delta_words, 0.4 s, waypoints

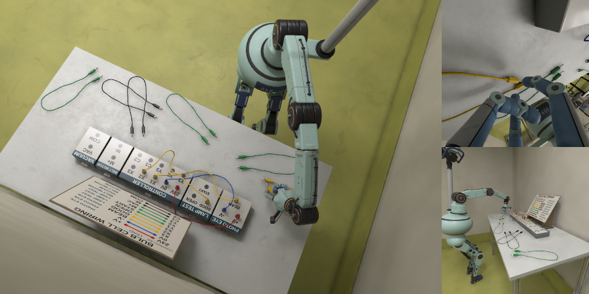R 387 1486 278, -22 86 46, -38 -51 77, 33, tips 0 28 102, 20 11 147, -20 11 147. Base. Camera 1531, 11 95 30, 99 -11 0

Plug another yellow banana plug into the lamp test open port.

R right 5 down 35 away 10 ccw 4 open 1t500500499i500500500m501500499 B500500500
